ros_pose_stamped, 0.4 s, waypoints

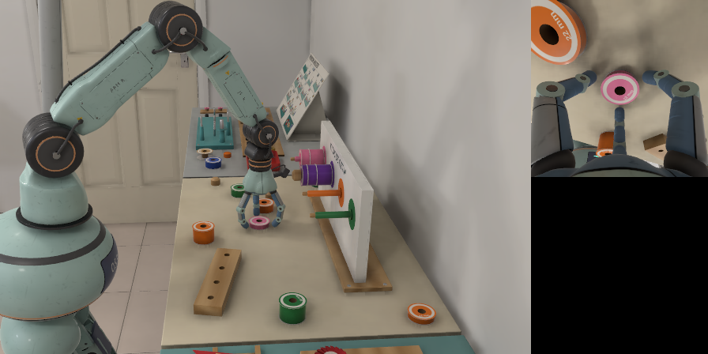R 455 173 19, -1 0 -100, 8 -100 0, 74, tips 0 -45 147, 39 22 147, -39 23 146. Base. Camera 349 -1236 729, 8 92 -38, 100 -8 1
pose: {position: {x: 0.4551, y: 0.1730, z: 0.0195}, orientation: {x: 0.999, y: 0.041, z: -0.006, w: 0.000}}
gripper: {position: 0.0739}
thumb: {thumb_x: 0.0000, thumb_y: -0.0448, thumb_z: 0.1466}
index: {index_x: 0.0389, index_y: 0.0225, index_z: 0.1465}
middle: {middle_x: -0.0390, middle_y: 0.0227, middle_z: 0.1462}
base: {forward: 0.0000, left: 0.0000, turn_left: 0.000}

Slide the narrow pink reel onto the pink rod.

pose: {position: {x: 0.4553, y: 0.1730, z: 0.0155}, orientation: {x: 0.999, y: 0.041, z: -0.005, w: 0.000}}
gripper: {position: 0.0676}
thumb: {thumb_x: 0.0000, thumb_y: -0.0398, thumb_z: 0.1466}
index: {index_x: 0.0348, index_y: 0.0203, index_z: 0.1465}
middle: {middle_x: -0.0350, middle_y: 0.0207, middle_z: 0.1462}
base: {forward: -0.0001, left: 0.0000, turn_left: 0.000}
